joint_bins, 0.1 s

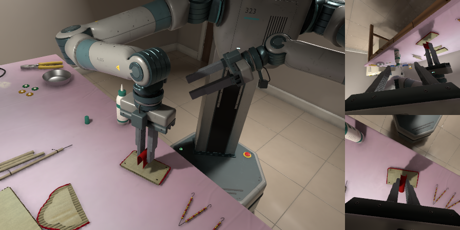R joints 63 58 -59 114 79 -102 78, 538 -353 813, 0 0 -100, 45 89 0, 19. L joints 85 10 -94 134 -145 48 -121, 360 -238 938, 8 -86 -50, 100 10 0, 84. Torso joints 596. Camera 1024 -308 1302, -81 2 -58, -3 100 9

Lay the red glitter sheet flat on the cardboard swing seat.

127 128 128 128 127 129 128 38 128 128 128 128 128 128 128 167 128
